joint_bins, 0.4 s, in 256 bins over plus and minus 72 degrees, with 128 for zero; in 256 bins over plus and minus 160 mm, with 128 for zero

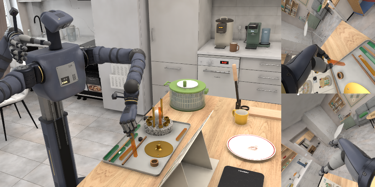R joints 86 64 -28 119 39 -95 124, 518 -381 647, 95 29 -13, 30 -95 5, 96, tips 15 -12 123, 21 106 124, 4 106 125, -13 107 122, -28 104 102. L joints 94 14 -103 75 94 -39 -21, 628 -62 171, 27 6 -96, -22 98 0, 3, tips 15 -33 125, 16 -59 126, 7 -44 68, -10 -41 61, -22 -40 55. Torso joints 792. Camera 1409 -892 866, -60 70 -40, 77 63 -6

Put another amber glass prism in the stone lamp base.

128 128 128 128 128 128 128 255 128 128 128 128 128 128 128 128 128 128 128 128 128 128 128 138 134 117 139 115 132 164 0 128 127 128 128 129 128 128 128 127 128 127 127 129 128 127 128
